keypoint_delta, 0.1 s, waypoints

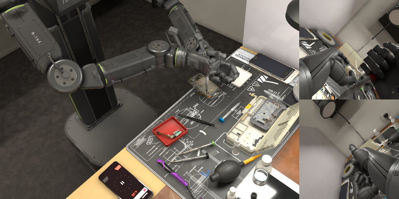R 159 602 687, 94 4 34, 34 -3 -94, 0, tips 46 84 65, 19 39 47, 4 38 45, -11 35 39, -24 37 53. L 151 677 643, -20 0 -98, -98 0 20, 12, tips 14 -22 91, 14 -57 92, 5 -36 62, -9 -34 55, -18 -33 50. Base. Camera 763, -8 75 66, 99 11 0

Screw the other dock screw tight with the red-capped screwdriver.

R499501501501498498501498498t500500500i501502500m500502500r500501499l500501500 L495500489506500499497500501t500499500i500500500m500500500r500500500l500500499 B500500500
